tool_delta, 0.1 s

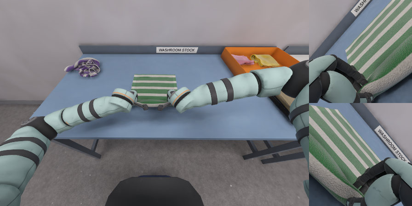R 81 440 340, -1 99 12, -4 -12 99, 14, tips 13 25 105, 18 51 106, 3 51 105. L -102 439 337, 0 99 12, 4 12 -99, 9, tips 12 -28 104, 18 -50 106, 3 -50 105. Base. Head 0 40. Camera 1279, 0 80 60, 100 0 0

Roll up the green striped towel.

R500506496510499500497t500502499i500499500m500499499 L500495496490500500498t500499500i500501499m500500500 B500500500
